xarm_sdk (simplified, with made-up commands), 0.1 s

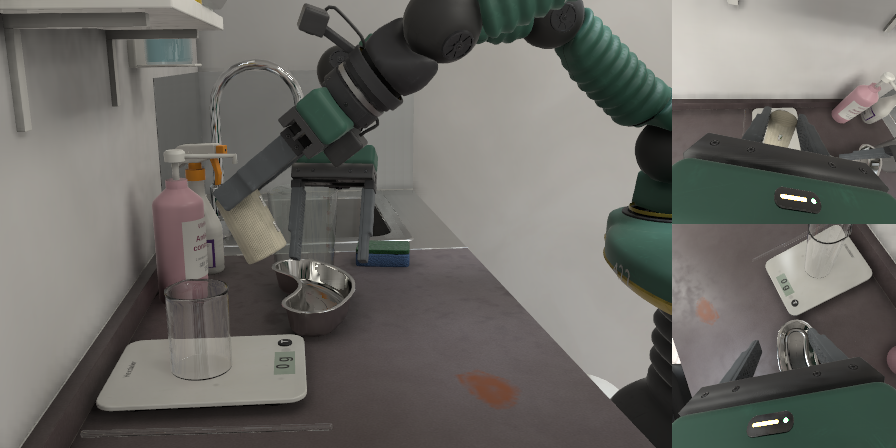R 611 22 109, 8 45 -89, 98 -18 0, 80. L 700 196 228, 77 -17 -62, -21 -98 1, 45. Camera 594 886 359, 1 -97 -24, -100 -1 -1
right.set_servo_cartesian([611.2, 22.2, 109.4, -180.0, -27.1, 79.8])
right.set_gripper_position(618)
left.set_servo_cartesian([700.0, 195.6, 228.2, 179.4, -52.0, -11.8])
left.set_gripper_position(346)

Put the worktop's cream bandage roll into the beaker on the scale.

right.set_servo_cartesian([611.4, 22.0, 109.4, -180.0, -27.1, 79.8])
left.set_servo_cartesian([714.3, 190.7, 216.1, 179.8, -59.9, -8.4])
left.set_gripper_position(285)
